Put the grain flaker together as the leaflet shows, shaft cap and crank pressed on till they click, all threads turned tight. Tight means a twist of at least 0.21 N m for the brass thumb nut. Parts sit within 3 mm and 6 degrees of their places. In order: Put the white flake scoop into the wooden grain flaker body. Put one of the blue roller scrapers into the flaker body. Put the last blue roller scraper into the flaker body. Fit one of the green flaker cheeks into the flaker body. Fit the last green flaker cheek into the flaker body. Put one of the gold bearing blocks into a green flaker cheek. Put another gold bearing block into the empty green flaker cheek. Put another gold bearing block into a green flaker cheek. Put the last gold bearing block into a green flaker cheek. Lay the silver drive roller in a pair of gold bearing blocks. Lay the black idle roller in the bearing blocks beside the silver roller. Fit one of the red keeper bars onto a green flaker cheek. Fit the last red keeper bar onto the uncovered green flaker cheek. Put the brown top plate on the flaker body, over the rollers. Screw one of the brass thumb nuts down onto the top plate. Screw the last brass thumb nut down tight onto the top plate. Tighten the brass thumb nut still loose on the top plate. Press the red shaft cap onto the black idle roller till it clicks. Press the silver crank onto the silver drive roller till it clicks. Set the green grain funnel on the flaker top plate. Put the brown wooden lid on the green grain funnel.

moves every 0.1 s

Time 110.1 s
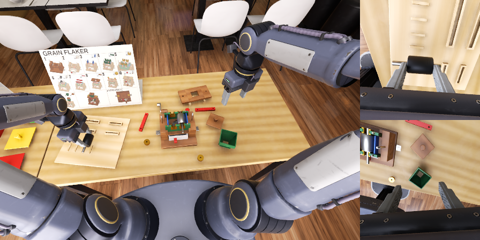C557 R545621348500600499588500547068e574536280 L401659328500600500507500600049e401545272

R493528519501481500500 L551482512500497500500
R493528518500481501500 L552484512500497500500
R493529518500481501500 L553484512500497500500
R492529518500481500500 L553484513500497500500
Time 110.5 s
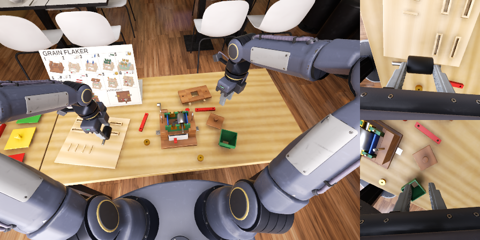C557 R542633356500600499572501569032e573541293 L423653333500600500503500600049e407543276

R492528519501481500500 L553484513501497500500
R492528519501481500500 L552484512501497499500
R492528518501481500500 L551484512500497499500
R492528518500481500500 L551484512500497500500
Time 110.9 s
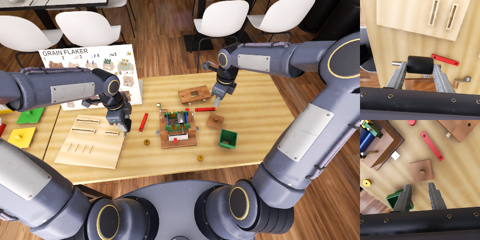C557 R538646365500600500550500587032e572547306 L445646339500600500498500600049e413542282

R492528518500481500500 L552484512500497500500
R492528518500481500500 L552484512500497500500
R492528518501481500500 L552484512500497499500e521507523
R492528519501481500500 L552484512501497499500
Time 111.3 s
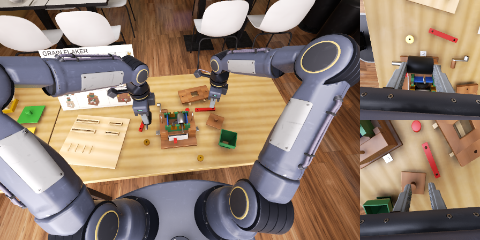C557 R535656372500600499527501596032e570557317 L464641343500600500494500600049e422544291

R492529518501481500500 L551487512501497500500
R493530517500483500500 L548499511500497500500
R494532515500485500500 L542513509500498500500
R495530510500489500500 L525523506
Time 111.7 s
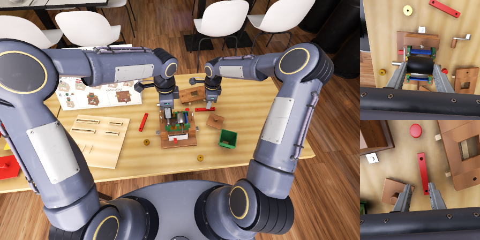C557 R532669379500600499501501600032e568568327 L485639348500600500490500599049e434548301

R497526504501494500500 L510525502
R499515500 L501515499
L499505498
hold
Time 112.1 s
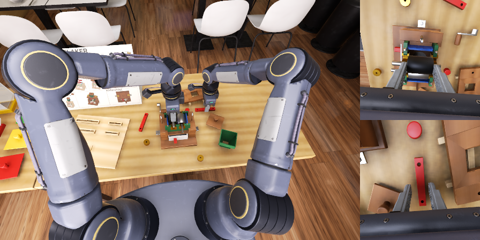C557 R531678381501600500493500600032e567572330 L490648349500600500489500599049e437551305

hold
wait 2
R499498499 L499498499
L498498499
hold
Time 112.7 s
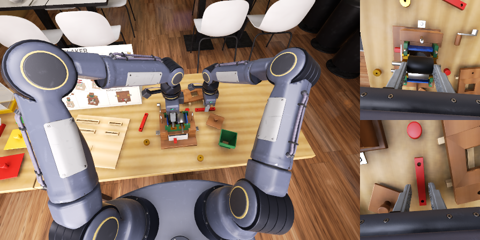C557 R531678381500600500493500600032e567572330 L489648349500600500490500599049e437551305

hold
hold
L500501499500499500500
L500505499
L500508499500499500500
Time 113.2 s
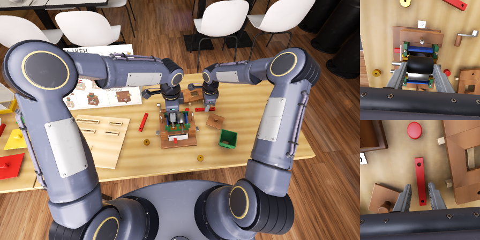C557 R531678381500600500493500600032e567572330 L489649349500600500489500599049e437551305

L500509499
L500510498
L500511498
L500509499
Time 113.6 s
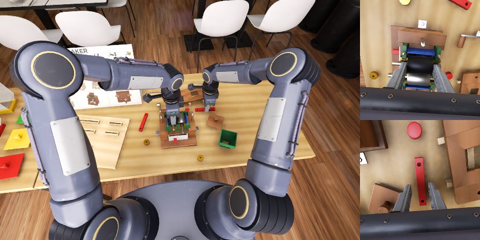C557 R531678381500600500493500600032e567572330 L489653349500600500488500599049e438553307

L499507499
hold
hold
R498504500
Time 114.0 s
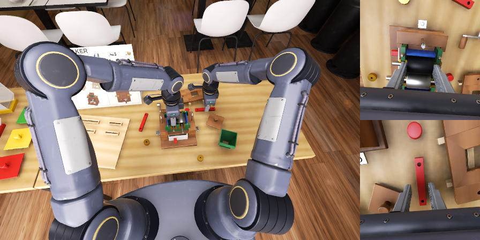C557 R531678381500600500493500600032e567572330 L489656349500600500488500599049e438554308

R498508501500500501500
R498509501
R499507500 L500499499
hold
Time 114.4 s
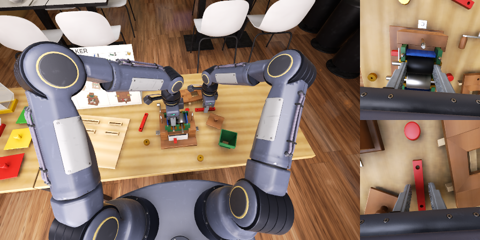C557 R530682382500600500493500600032e567575331 L489656349500600500488500599049e438554308

hold
R500499499
R500499499500500500468
hold
hold
